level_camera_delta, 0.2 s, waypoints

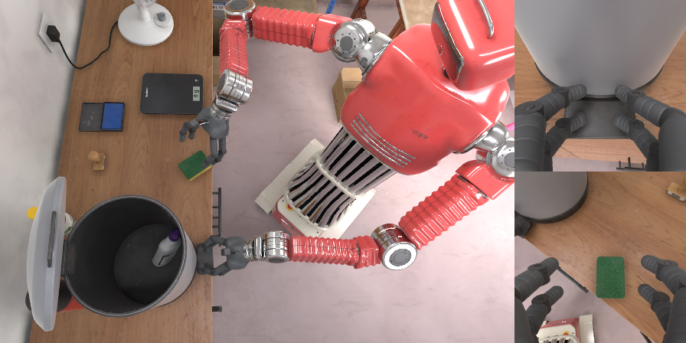R -77 895 380, -41 83 -38, -65 3 76, 90, tips 18 -53 147, 18 53 147, -18 53 147, -18 -53 146. L -47 1022 83, -83 55 -8, -9 0 100, 30, tips 18 23 147, 18 -23 147, -18 -23 147, -18 23 147. Camera 1065, 10 94 33, 99 -11 0

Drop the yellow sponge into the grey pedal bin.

R502542520504504498500t500501500i500500500m500500500r500500500 L501509499500500499501t500500500i500500500m500498501r500503502
